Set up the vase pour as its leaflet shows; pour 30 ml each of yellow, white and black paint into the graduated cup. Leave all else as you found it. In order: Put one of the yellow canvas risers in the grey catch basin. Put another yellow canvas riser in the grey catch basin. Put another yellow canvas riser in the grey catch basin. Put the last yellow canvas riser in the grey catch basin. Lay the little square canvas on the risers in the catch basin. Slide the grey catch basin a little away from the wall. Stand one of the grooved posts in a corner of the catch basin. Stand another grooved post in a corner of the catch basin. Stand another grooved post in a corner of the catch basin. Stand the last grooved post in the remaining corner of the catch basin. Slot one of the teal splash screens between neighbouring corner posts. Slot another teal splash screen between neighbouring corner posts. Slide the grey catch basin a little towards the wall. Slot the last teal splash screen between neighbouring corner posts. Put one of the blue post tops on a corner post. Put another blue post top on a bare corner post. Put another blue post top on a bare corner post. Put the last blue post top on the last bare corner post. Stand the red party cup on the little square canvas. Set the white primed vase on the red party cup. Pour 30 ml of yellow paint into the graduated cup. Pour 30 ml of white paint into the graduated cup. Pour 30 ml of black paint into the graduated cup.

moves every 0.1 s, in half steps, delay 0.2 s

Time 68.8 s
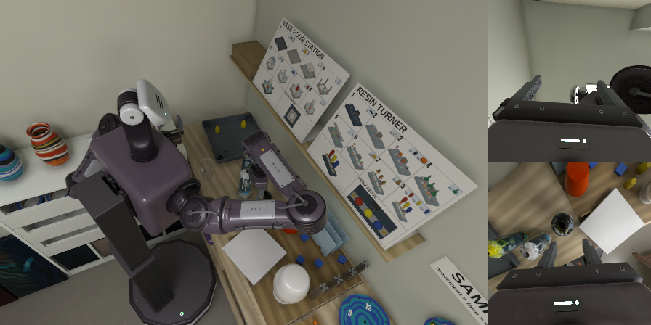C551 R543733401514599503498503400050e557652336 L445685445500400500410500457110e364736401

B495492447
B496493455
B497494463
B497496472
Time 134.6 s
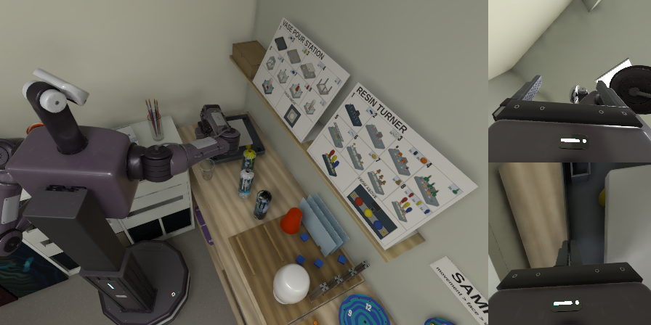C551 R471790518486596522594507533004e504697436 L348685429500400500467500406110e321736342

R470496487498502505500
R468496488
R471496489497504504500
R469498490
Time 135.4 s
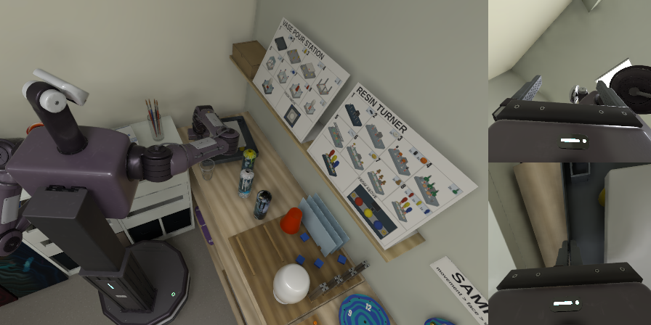C551 R462790515486596523595507529004e504699437 L347685429500400500467500406110e321736342

R469498490e493498508
R468498488498504505500
R468498488
R468498488498504505500
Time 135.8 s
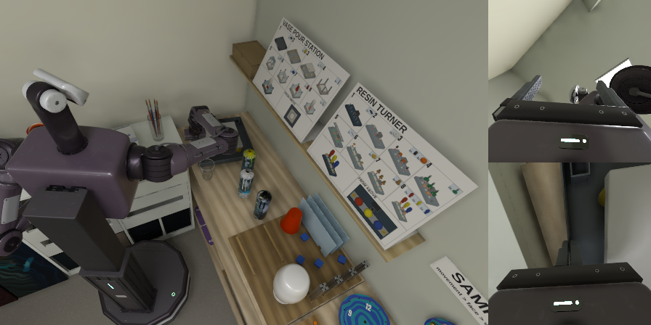C551 R457790513487596523596506527004e503699437 L347685429500400500467500406110e321736342

R469498490
R469498490
R471498489498504505500
R479498491
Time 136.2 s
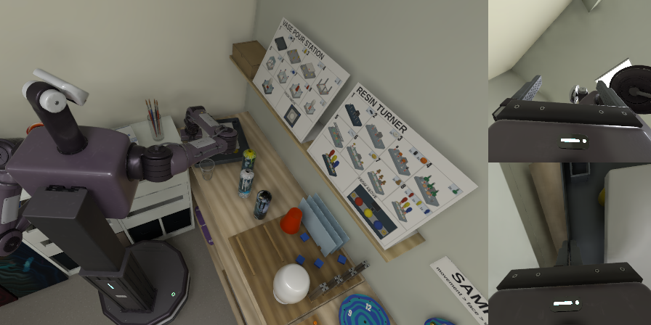C551 R453790512487596523596506526004e502699438 L347685429500400500467500406110e321736342

hold
hold
hold
R499498498500500500500
hold
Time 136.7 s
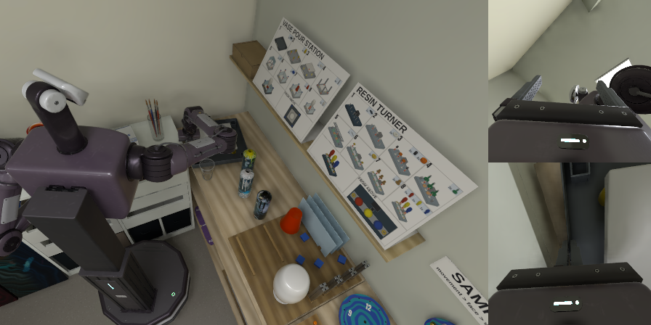C551 R450790511487596523597507525004e501699438 L347685429500400500467500406110e321736342

hold
hold
R498498496499502503512
hold
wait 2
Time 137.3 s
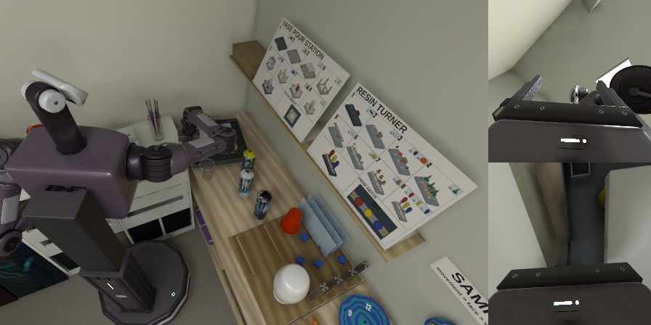C551 R450790511489596524597505525003e501699439 L347685429500400500467500406110e321736342

R499498498
hold
hold
hold
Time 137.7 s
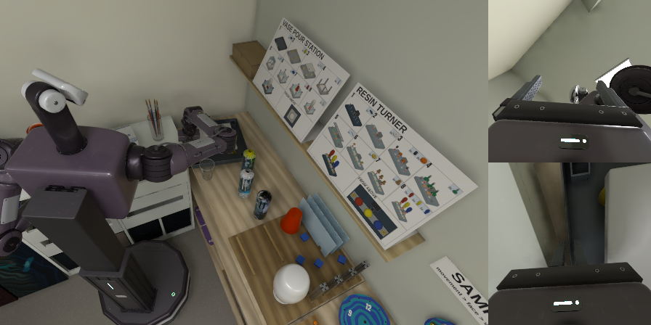C551 R450790511488596523597506525015e501699438 L347685429500400500467500406110e321736342

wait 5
R499498498499500503500
hold
hold
hold
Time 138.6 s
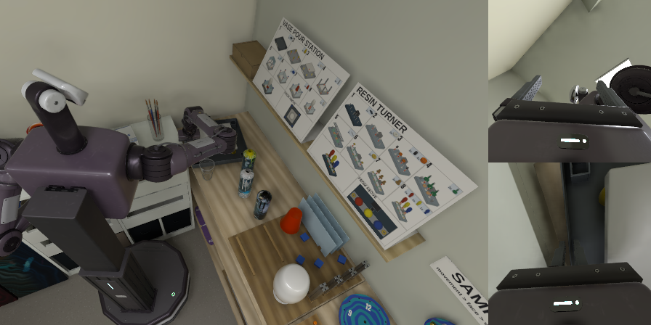C551 R450790511487596523597508525015e502699438 L347685429500400500467500406110e321736342

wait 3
R499498498501500502485
hold
R498498496500500500500
R498498496
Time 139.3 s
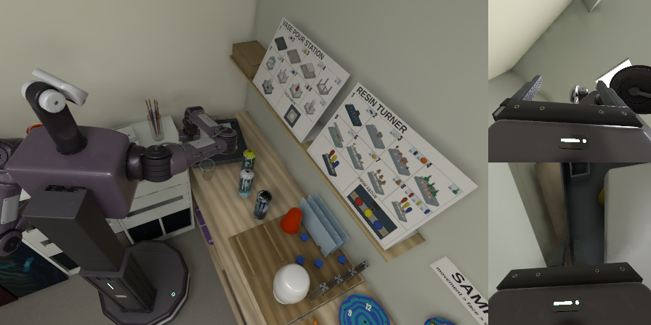C551 R450790511486596523597509525015e502700438 L347685429500400500467500406110e321736342

hold
hold
hold
hold
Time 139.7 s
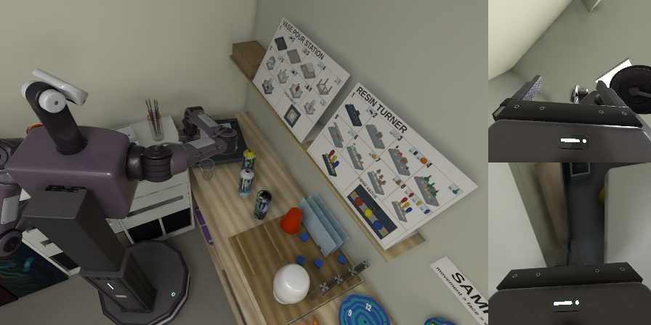C551 R450790511486596523596508525004e502700438 L347685429500400500467500406110e321736342

R495498498499502503500
R486498496499504503500
R479498495
R475496496498504505500
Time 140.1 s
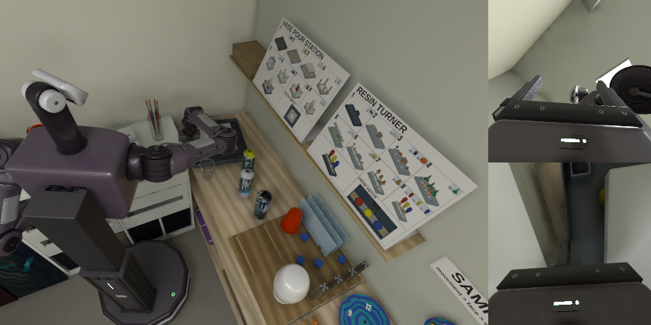C551 R450790511487596524597507525004e502699438 L347685429500400500467500406110e321736342

R479496495
hold
R493496495498500505500
R498496496498498505500
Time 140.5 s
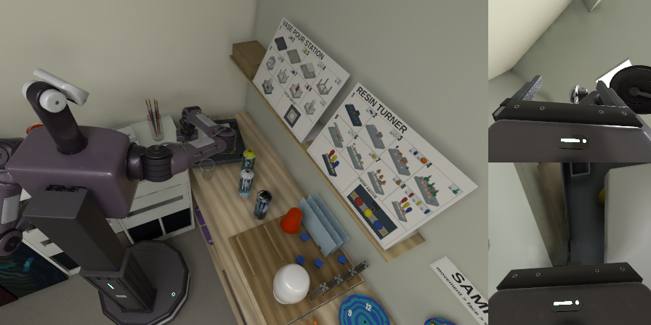C551 R448790511488596524597507523004e501700439 L347685429500400500467500406110e321736342

R501496497
hold
hold
R501496497
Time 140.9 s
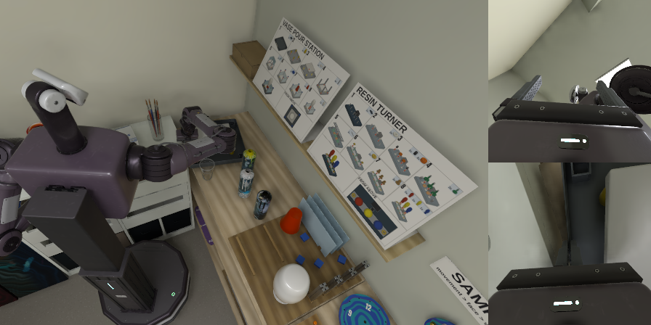C551 R448790511486596523597508524004e501700439 L347685429500400500467500406110e321736342

hold
R501496497499500503511
hold
hold
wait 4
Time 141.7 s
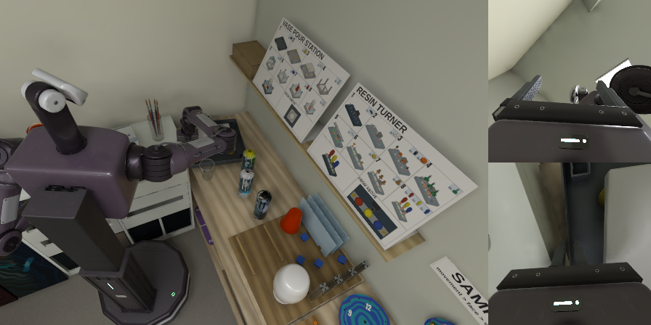C551 R448789511486596523597508524015e501700439 L347685429500400500467500406110e321736342

hold
hold
hold
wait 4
R501474497
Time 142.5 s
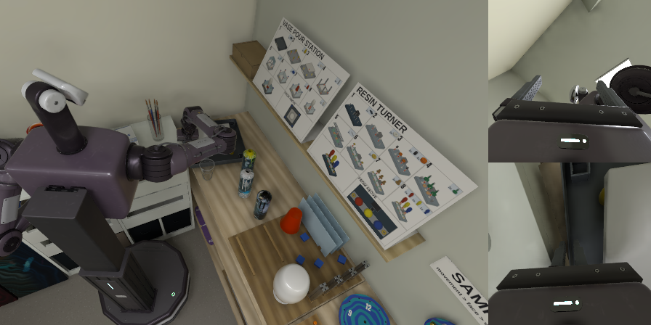C551 R448790511485596523597509524015e501700439 L347685429500400500467500406110e321736342

R506448499500498500531
R522426502504494503500
R541414500506490506500
R562406500507486508500
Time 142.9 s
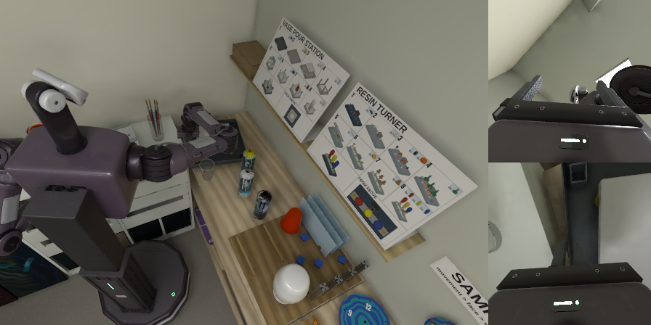C551 R449782511485596523596509525015e503698438 L347685429500400500467500406110e321736342

R572404502507480505500
R567406497508468498500
R556412490509458488500
R533426482512454480500
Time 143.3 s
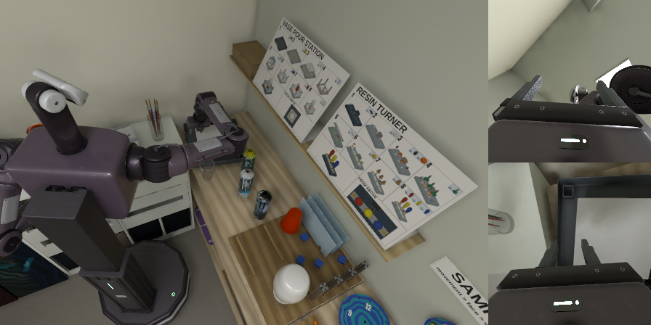C551 R464762511478594526592511539046e511689429 L347685429500400500467500406110e321736342

R515438469512454473500
R506438458516464475500
R504434454520474482500
R504446461517484489500
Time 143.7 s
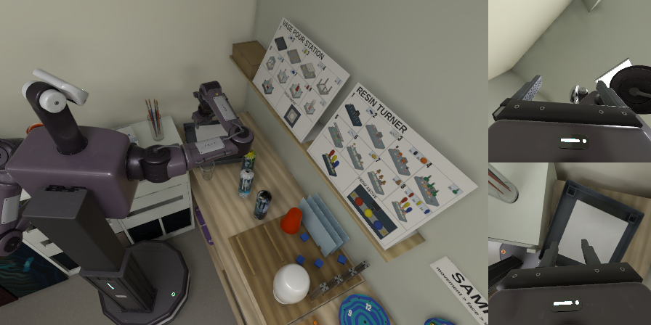C551 R470746507484595528573492568046e516683424 L347685429500400500467500406110e321736342

R502464474511492494500
R499482489505496497500
hold
hold
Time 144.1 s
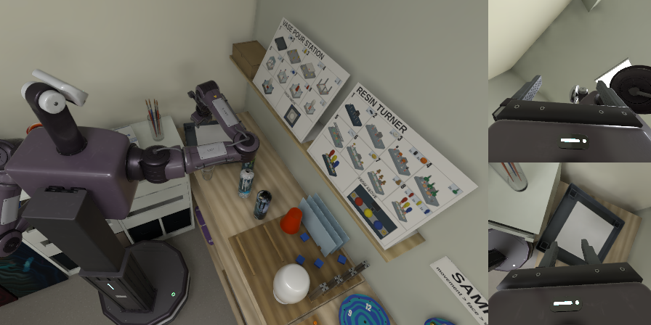C551 R472736499487592537565479573046e520680414 L347685428500400500467500406110e321736342

hold
hold
hold
R498498496
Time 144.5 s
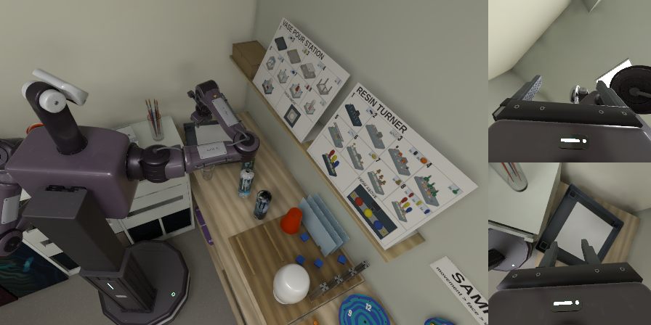C551 R471736500487592537564479574046e520680414 L347685429500400500467500406110e321736342

R498498496
hold
R496498497
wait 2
Re500490500 Le502502504
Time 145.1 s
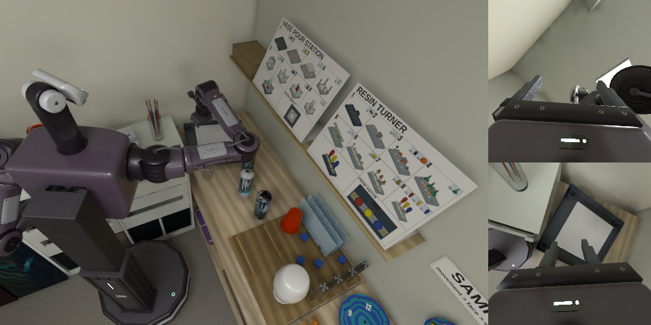C551 R471736499487592537564479574046e520680413 L347685429500400500467500406110e321736342

Re499482498
Re499478498 Le501500502
Re497474499
Re499478498
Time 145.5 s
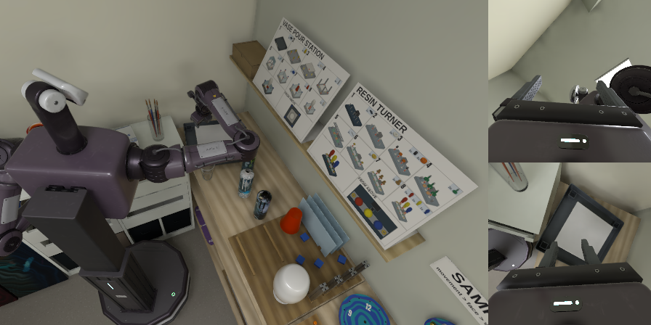C551 R471736499487592537564479574046e520678413 L347685429500400500467500406110e321736342

Re499480498
Re497474499
Re497474499
Re497478499
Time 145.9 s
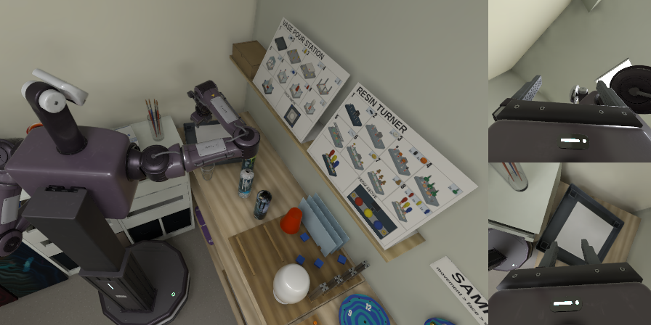C551 R471736499487592537564479574046e520673412 L347685429500400500467500406110e321736342

Re496474500
Re495470498
Re495470498
Re493468499
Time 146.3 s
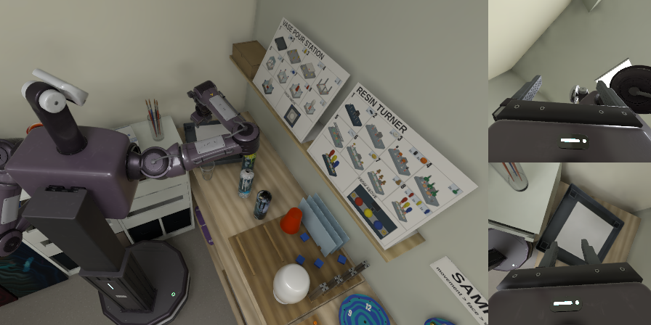C551 R471736499487592537564479574046e520667412 L347685429500400500467500406110e321736342

Re491466500
Re489464501
Re491470500
hold
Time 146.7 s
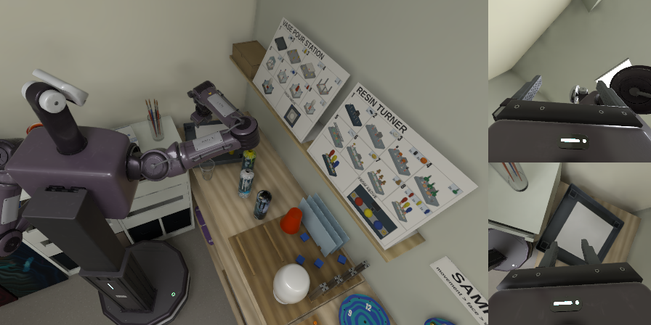C551 R471736499487592537564479574046e518660411 L347685429500400500467500406110e321736342

hold
hold
hold
B500498495
B500495486
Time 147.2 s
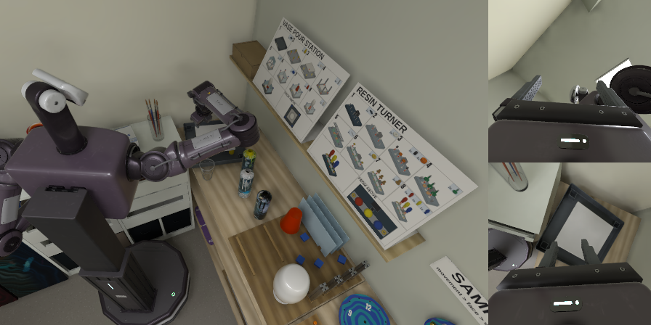C551 R471736499487592537564479574046e517657411 L347685429500400500467500406110e321736342

B500491476
B500488467
B499485459
B499482452
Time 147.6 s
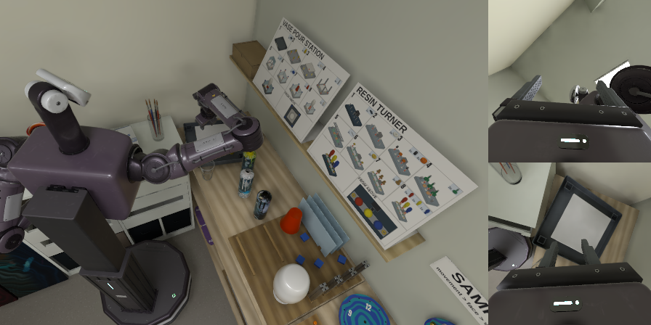C551 R480735495490592538568479570046e521657406 L352685431500400500462500407110e322736345

B499479445
B499477438
B498475433
B498473428
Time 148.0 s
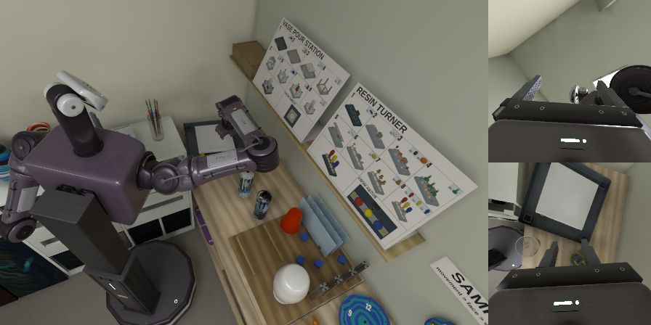C551 R507736479496592539578479559046e532657386 L371685436500400500448500414110e327736355

B498472425
B498471422
B498471421
B498471420
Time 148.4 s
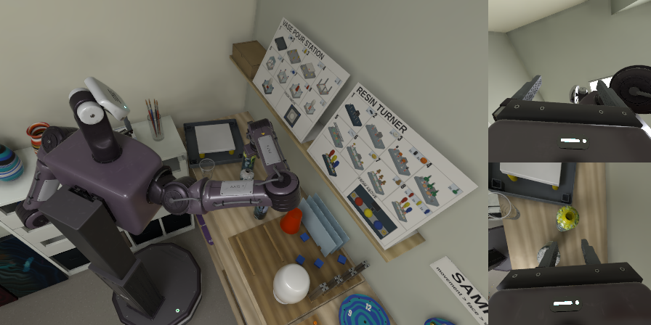C551 R541736449504592539589479540046e544657354 L399685438500400500430500428110e337736369

B497471421
B497471424
B498472427
B499474430
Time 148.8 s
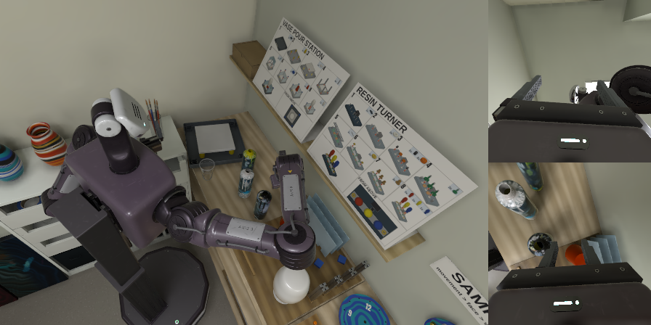C551 R568736409514592537596479516046e548657316 L428685433500400500415500448110e351736381

B499476435
B499479441
B499481448
B499483455
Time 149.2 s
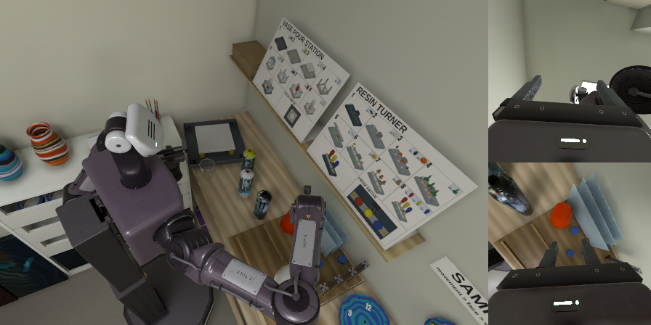C551 R584736370521592533598479496046e544657282 L451685422500400500406500467110e366736388

B499486463
B499490472
B500493481
B500496490
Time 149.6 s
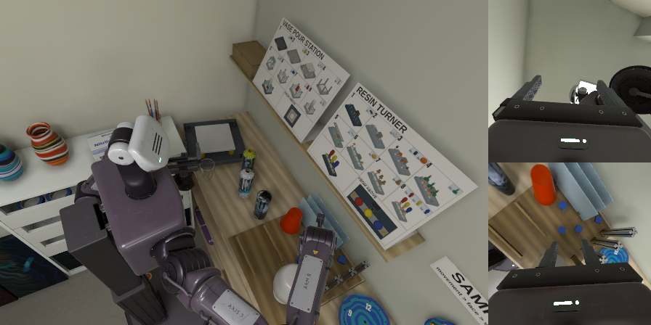C551 R589736344525592530596479483046e538657261 L464685413500400500402500479110e376736391

hold
hold
hold
hold
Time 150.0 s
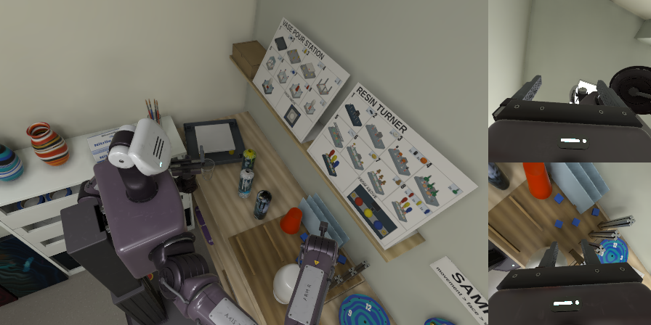C551 R589736339526592529596479480046e535656256 L467685412500400500402500482110e379736391

hold
R506506482500490504500
R515516462500476508500e498532486
R525528440500464514500e500546482
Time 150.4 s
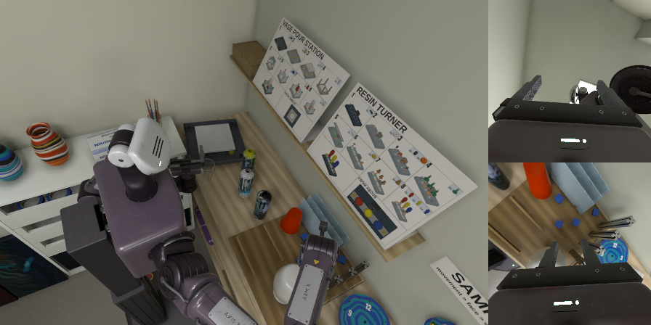C551 R589736339525592530596480482046e535657256 L467685412500400500402500482110e378736392

R533538420502454518500e508542494
R537540413504448518500e518530510
R537540415506446518500e533514534
R529538426508452516500
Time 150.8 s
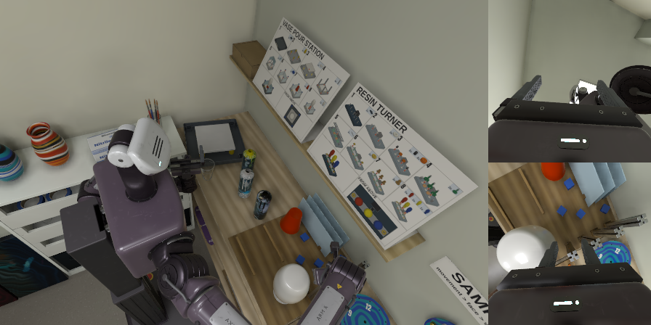C551 R596743324505594535599491511046e535665253 L467685412500400500402500482110e378736392

R523532446508462512500
R508524478504476504500
R494518506502490500500
R490508512500498500500
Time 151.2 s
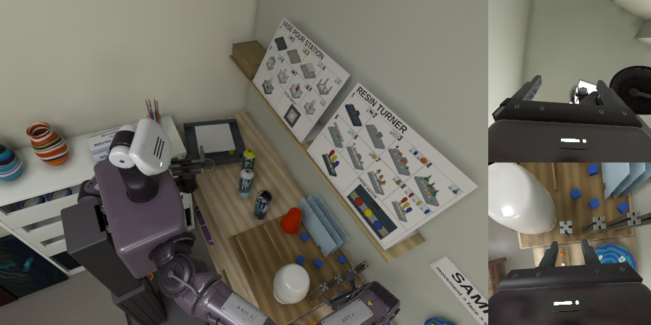C551 R603751310482591538591500542046e543666262 L467685412500400500402500482110e378736392

hold
hold
hold
hold
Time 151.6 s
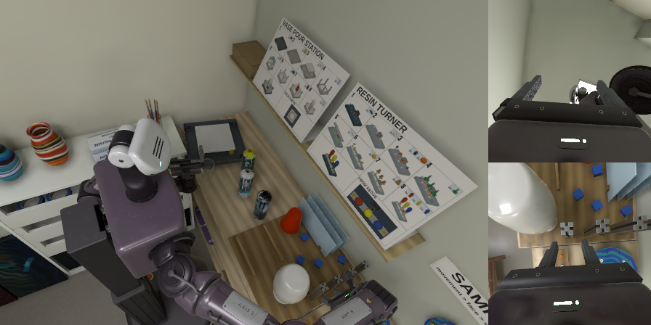C551 R602753311481591538590500544046e545667264 L466685412500400500402500482110e378736392

R496498500
hold
hold
hold
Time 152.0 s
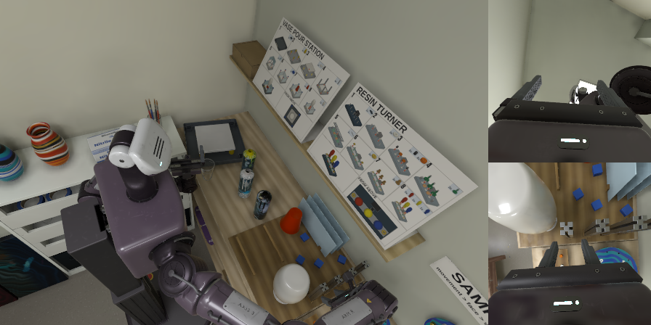C551 R602753311481591538590500544046e545667264 L467685412500400500402500482110e378736392

hold
hold
hold
R498498502
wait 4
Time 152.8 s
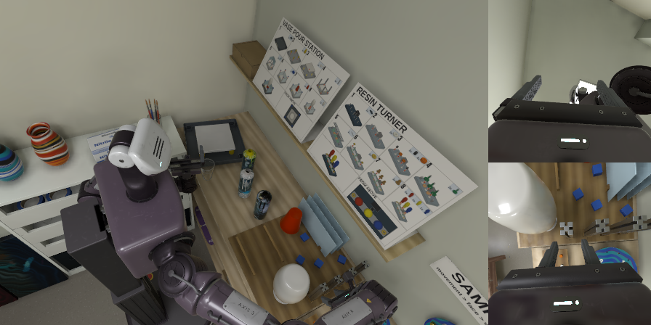C551 R602753311481591538590500544046e545667264 L467685412500400500402500482110e378736392

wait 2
R488504512500504498500
R480512522500508498500
R480516526500508500500
R482518530
R486518526
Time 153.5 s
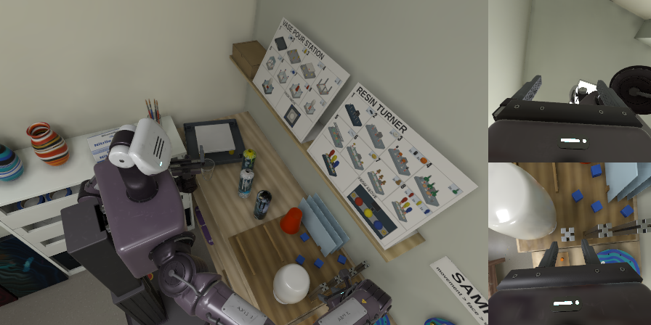C551 R600756314483591539591500540046e543668262 L467685412500400500402500482110e378736392

R490512518
R494504510
hold
R496498500
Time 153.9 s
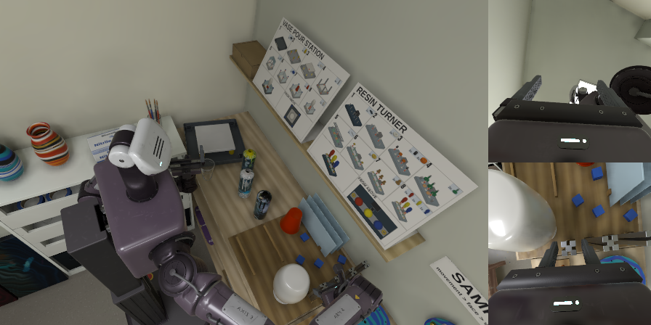C551 R598759319483591539592500540046e544670262 L467685412500400500402500482110e378736392

R496498500500500500460
R498498502500500500460
R498498502500500500460
hold
R496498500500500498461
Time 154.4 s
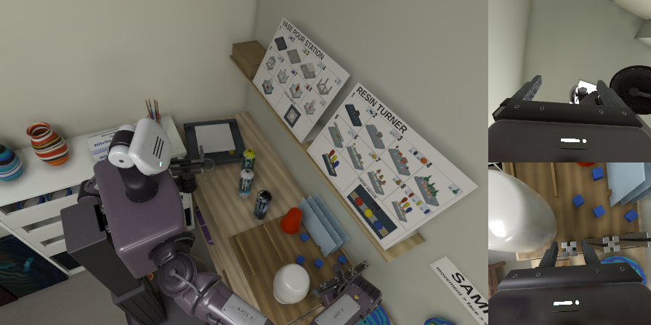C551 R597759319483591539592500540046e544670262 L467685412500400500402500482110e378736392

hold
hold
hold
hold
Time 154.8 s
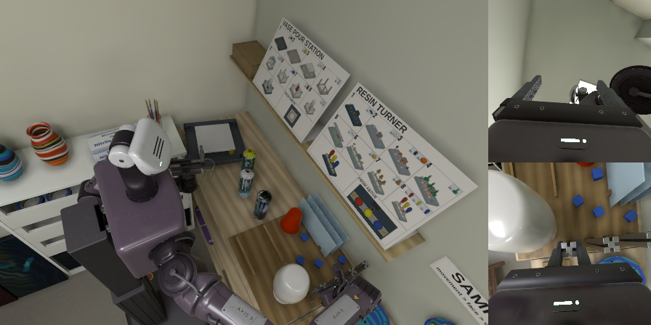C551 R597759319484591539592499540024e543670261 L467685412500400500402500482110e378736392

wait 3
R498484500
R498470500
R498462500
R496462500
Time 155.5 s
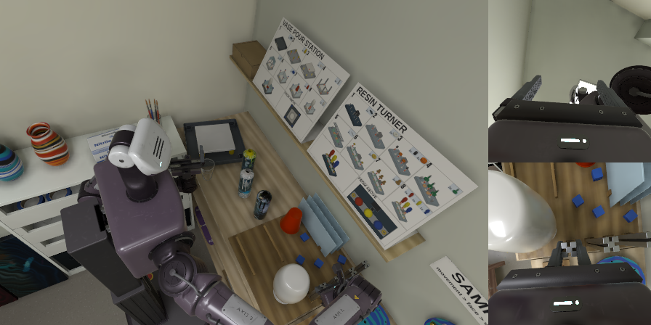C551 R597758319484591539592500540024e543670261 L467685412500400500402500482110e378736392

R496466500
R496470504500502500500
R496464514500508500500
R496450528500514500500
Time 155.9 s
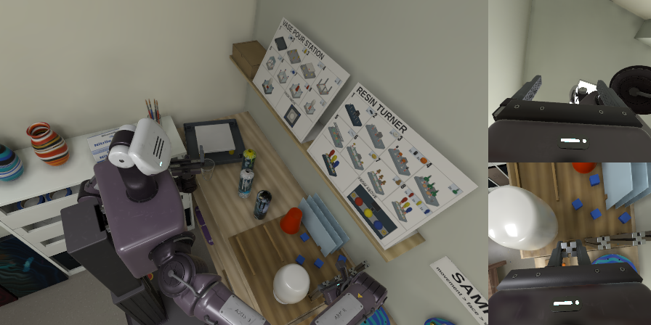C551 R597751319484591539592499539024e542668260 L467685412500400500402500482110e378736392

R493426544500524500500
R491406554500534500500
R487396556500544500500e488476492
R487396552500550498500
